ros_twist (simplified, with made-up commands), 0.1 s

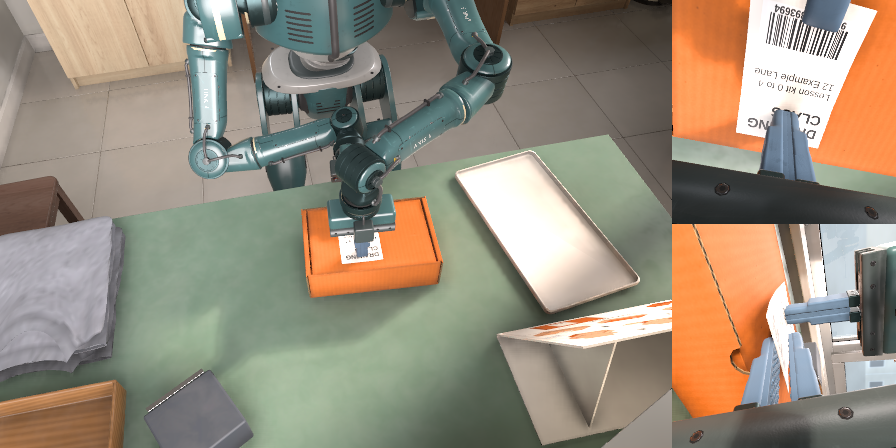R 434 -16 830, 98 -10 -19, 19 -1 98, 10. L 522 -26 827, 1 0 -100, 9 100 0, 0. Base. Camera 1078 -139 1617, -62 8 -78, 18 98 -5

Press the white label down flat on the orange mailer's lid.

right_twist: {linear: {x: -0.130, y: 0.011, z: 0.020}, angular: {x: 0.00, y: 0.00, z: 0.00}}
right_gripper: {position: 0.010}
left_twist: {linear: {x: 0.000, y: 0.000, z: 0.000}, angular: {x: 0.00, y: 0.00, z: 0.00}}
left_gripper: {position: 0.000}
cmd_vel: {linear: {x: 0.000, y: 0.000}, angular: {z: 0.00}}
